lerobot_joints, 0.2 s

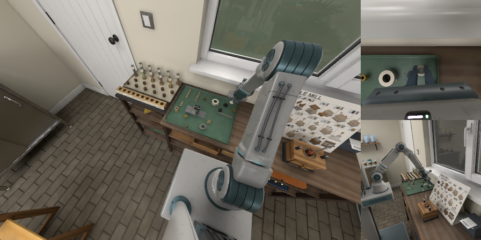R joints -2 44 -1 107 22 3 -22, 656 12 68, 45 1 -89, 3 -100 1, 16. Torso joints 540. Base. Camera -14 174 755, 47 18 -87, 35 -94 0
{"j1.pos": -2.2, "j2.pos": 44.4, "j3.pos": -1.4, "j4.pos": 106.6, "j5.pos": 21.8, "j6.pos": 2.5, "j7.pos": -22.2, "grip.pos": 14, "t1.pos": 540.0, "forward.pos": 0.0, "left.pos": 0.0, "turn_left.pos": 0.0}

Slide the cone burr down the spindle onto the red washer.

{"j1.pos": -2.0, "j2.pos": 42.3, "j3.pos": -0.1, "j4.pos": 111.4, "j5.pos": 21.9, "j6.pos": -0.5, "j7.pos": -22.0, "grip.pos": 0, "t1.pos": 540.0, "forward.pos": 0.0, "left.pos": 0.0, "turn_left.pos": 0.0}
